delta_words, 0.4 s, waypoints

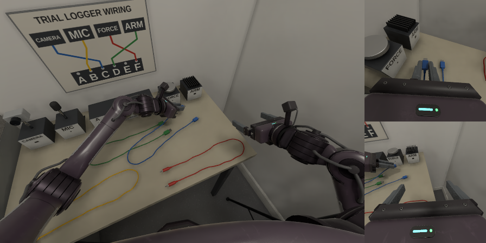R 247 431 359, -27 49 83, 95 0 31, 110. L -11 521 511, 62 57 54, 66 0 -75, 16. Base. Head -9 51. Camera 591, 0 78 63, 100 0 0

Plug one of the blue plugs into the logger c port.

R right 0 tipaway 0 L left 85 up 7 near 36 ccw 25 close 16 B500500500
